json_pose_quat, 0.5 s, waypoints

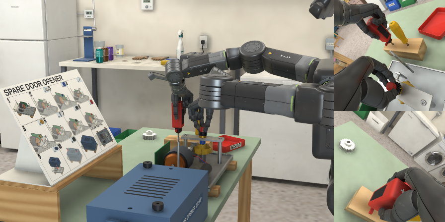R 634 -401 170, 0 0 -100, 1 -100 0, 40, tips 15 18 125, 24 73 126, 6 73 126, -10 41 66, -21 39 59. L 481 -228 170, 0 1 -100, -77 64 0, 10, tips 16 -35 123, 23 -59 124, 5 -60 124, -10 -40 62, -21 -40 56. Base. Camera 12 1463 630, 33 -92 -22, -94 -34 0
{"right": {"position": [0.634, -0.401, 0.170], "rotation": [0.001, -1.000, -0.003, -0.001], "gripper": 0.040, "thumb": [0.015, 0.018, 0.125], "index": [0.024, 0.073, 0.126], "middle": [0.006, 0.073, 0.126], "ring": [-0.010, 0.041, 0.066], "little": [-0.021, 0.039, 0.059]}, "left": {"position": [0.481, -0.228, 0.170], "rotation": [0.001, -0.426, 0.905, 0.003], "gripper": 0.010, "thumb": [0.016, -0.035, 0.123], "index": [0.023, -0.059, 0.124], "middle": [0.005, -0.060, 0.124], "ring": [-0.010, -0.040, 0.062], "little": [-0.021, -0.040, 0.056]}, "base": [0.000, 0.000, 0.000]}

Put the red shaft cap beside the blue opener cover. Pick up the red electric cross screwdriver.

{"right": {"position": [0.634, -0.401, 0.177], "rotation": [0.004, -1.000, -0.009, -0.002], "gripper": 0.021, "thumb": [0.018, 0.053, 0.114], "index": [0.022, 0.055, 0.120], "middle": [0.006, 0.056, 0.119], "ring": [-0.010, 0.041, 0.063], "little": [-0.022, 0.039, 0.058]}, "left": {"position": [0.482, -0.228, 0.186], "rotation": [0.002, -0.426, 0.905, 0.002], "gripper": 0.000, "thumb": [0.019, -0.064, 0.109], "index": [0.021, -0.046, 0.119], "middle": [0.005, -0.045, 0.117], "ring": [-0.010, -0.041, 0.058], "little": [-0.021, -0.040, 0.052]}}
